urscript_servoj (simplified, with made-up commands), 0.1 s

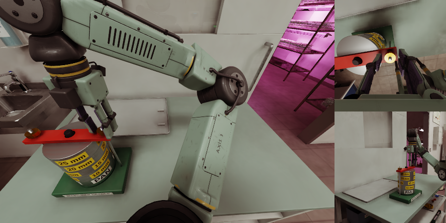R joints 34 113 -46 117 134 -113 -68, 464 161 253, 0 0 -100, -18 -98 0, 42. Torso joints 610. Base. Head -3 40. Camera 241 -4 489, 76 -4 -64, -5 -100 0
servoj([0.5904, 1.9750, -0.7963, 2.0344, 2.3460, -1.9791, -1.1839])
rq_move(165)
set_torso([0.610])
set_base([0.000, 0.000, 0.0000])
set_head([-0.0498, 0.6986])

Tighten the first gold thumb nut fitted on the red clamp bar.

servoj([0.6128, 1.9938, -0.8049, 2.0378, 2.3544, -1.9575, -1.1085])
rq_move(250)
set_head([-0.0518, 0.6982])
